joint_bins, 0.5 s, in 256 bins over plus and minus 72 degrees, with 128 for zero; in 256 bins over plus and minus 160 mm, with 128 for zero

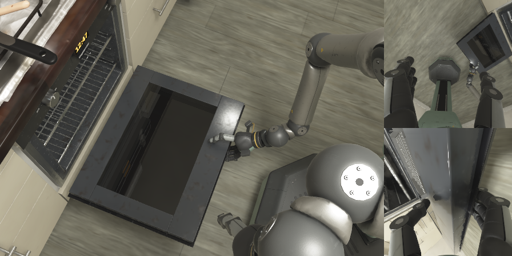R joints -16 42 -63 79 57 -27 -103, 302 -411 305, 70 -36 -61, -45 45 -77, 74, tips 0 -46 145, 23 45 146, 0 45 147, -23 46 146. L joints 143 -13 -135 60 -74 72 -119, 560 -22 998, 0 0 -100, 0 -100 0, 126, tips 0 76 145, 23 -74 147, 0 -74 147, -23 -74 147. Torso joints 482. Camera 692 -46 1578, -23 -34 -91, -91 40 8

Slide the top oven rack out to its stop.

126 126 127 129 133 128 124 152 128 128 128 128 128 128 128 128 128 128 128 128 128 128 128 128 128 128 128 255 128 128 128 128 128 128 128 128 128 128 128 128 128
